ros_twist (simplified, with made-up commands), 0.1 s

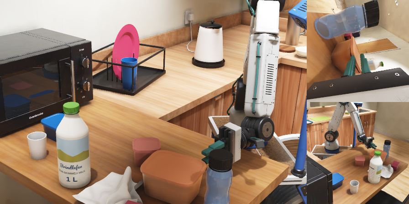R 510 427 104, 83 55 -11, 9 6 99, 16. Camera 788 1521 732, -10 -92 -38, -99 10 2

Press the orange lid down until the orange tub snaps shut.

twist: {linear: {x: -0.049, y: -0.028, z: -0.006}, angular: {x: -0.04, y: 0.06, z: -0.02}}
gripper: {position: 0.016}
